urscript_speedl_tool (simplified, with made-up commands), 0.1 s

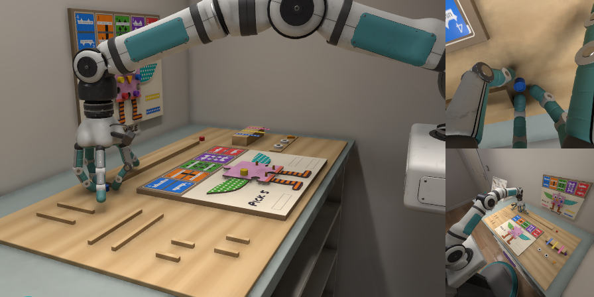R -257 311 839, 0 100 0, -100 0 9, 30, tips 0 -23 147, 111 -36 131, 13 18 147, -14 19 146, -112 -37 130. Base. Camera 336, 0 27 96, 100 0 0

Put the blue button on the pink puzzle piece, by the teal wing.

speedl(in_tool([0.005, -0.004, 0.003, 0.00, 0.00, 0.00]), a=5)
rq_move(206)
set_thumb([0.000, 0.000, 0.000])
set_index([0.000, 0.000, 0.000])
set_middle([0.000, 0.000, 0.000])
set_ring([0.000, 0.000, 0.000])
set_little([0.000, 0.000, 0.000])
set_base([0.000, 0.000, 0.00])
